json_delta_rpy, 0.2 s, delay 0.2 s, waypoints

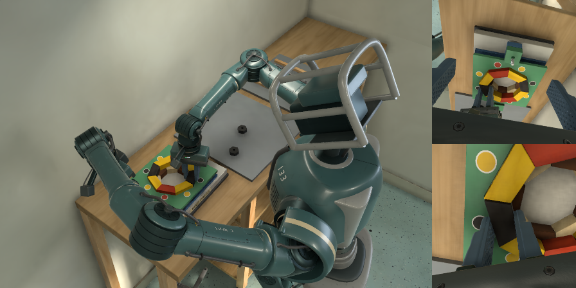R 430 -75 88, -1 0 -100, 99 17 -1, 25. L 510 157 255, -7 -28 -96, 97 -26 0, 110. Base. Camera 6 758 1139, 27 -66 -70, -93 -38 0

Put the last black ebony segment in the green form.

{"right": {"position": {"x": -0.7, "y": -0.1, "z": 0.9}, "rotation": {"roll": -0.1, "pitch": -0.2, "yaw": 0.3}, "grip": 0.32}, "left": {"position": {"x": -0.4, "y": -0.6, "z": -0.5}}, "base": {"forward": 0.1, "left": 0.0, "turn_left": 0.0}}
